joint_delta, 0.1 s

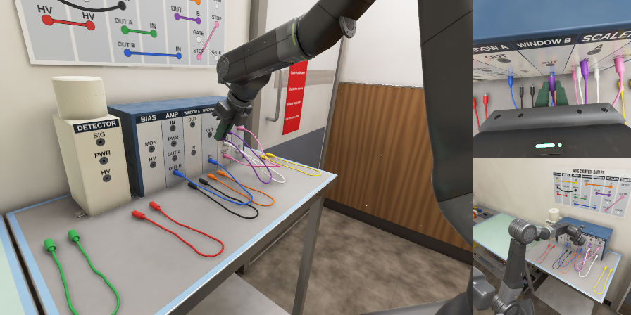R joints 58 37 70 5 43 -9, 363 -586 137, 31 -39 -87, -79 -62 -1, 12. Torso joints 394. Base. Camera 450 134 345, -18 -92 -36, -98 18 3

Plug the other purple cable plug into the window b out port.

R498514478496504504488 B500500500
